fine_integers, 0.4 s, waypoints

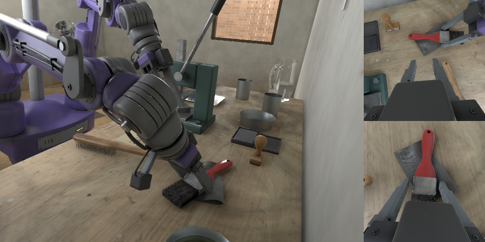R 679 -182 22, 16 55 -82, 96 -27 1, 64. L 569 -83 145, 57 -8 -82, -14 -99 0, 34. Camera 818 -569 325, -39 84 -38, 89 45 7
67884,-18206,2222,-21524,-16291,-6792,6388,56933,-8270,14457,29510,-2024,9299,3393

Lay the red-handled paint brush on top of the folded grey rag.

67197,-20336,6992,-21523,-16287,-6796,6603,56925,-8274,14460,29510,-2023,9299,3393
